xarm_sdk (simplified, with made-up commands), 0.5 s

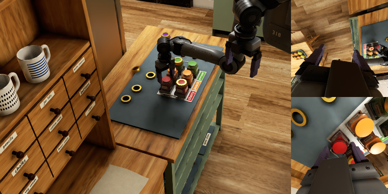R 181 -608 105, 0 0 -100, -99 13 0, 71. L 316 -54 553, 0 0 -100, 0 -100 0, 94. Base. Camera 1156 522 1333, -44 -60 -67, -76 65 -8
right.set_servo_cartesian([181.0, -608.0, 104.8, 179.9, 0.2, -97.7])
right.set_gripper_position(638)
left.set_servo_cartesian([315.8, -53.9, 552.7, -180.0, 0.0, 0.0])
left.set_gripper_position(850)
base.move(0.0, 0.0, 0.0)

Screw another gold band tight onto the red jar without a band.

right.set_servo_cartesian([199.2, -628.6, 125.2, 179.9, 0.2, -84.9])
left.set_servo_cartesian([315.9, -54.0, 552.8, -180.0, 0.0, 0.0])
base.move(-0.1, 0.0, 0.0)
